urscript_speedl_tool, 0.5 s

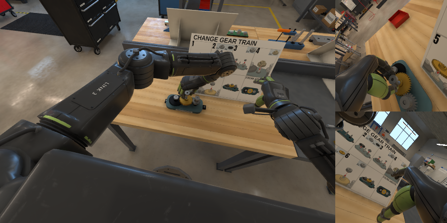R 352 391 318, 14 86 49, 24 -51 83, 96, tips 15 -12 123, 23 106 124, 6 106 125, -10 40 66, -21 39 60. L 98 470 400, 1 100 0, 97 -1 -24, 18, tips 17 -31 124, 22 -66 125, 4 -62 125, -12 -59 122, -28 -61 110. Base. Head 12 58. Camera 570, 0 85 53, 100 0 0

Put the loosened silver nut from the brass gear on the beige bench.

speedl(in_tool([0.000, 0.000, -0.001, 0.00, 0.00, 0.00]), a=5) # right
rq_move(0) # right
set_thumb([0.000, 0.000, 0.000]) # right
set_index([0.000, 0.000, 0.000]) # right
set_middle([0.000, 0.000, 0.000]) # right
set_ring([0.000, 0.000, 0.000]) # right
set_little([0.000, 0.000, 0.000]) # right
speedl(in_tool([-0.001, 0.000, -0.008, 0.00, 0.00, 0.00]), a=5) # left
rq_move(246) # left
set_thumb([-0.003, 0.010, 0.004]) # left
set_index([-0.001, -0.003, 0.000]) # left
set_middle([0.000, -0.002, 0.001]) # left
set_ring([0.000, 0.000, 0.000]) # left
set_little([0.000, 0.000, 0.000]) # left
set_base([0.000, 0.000, 0.000])
set_head([0.00, 0.00])
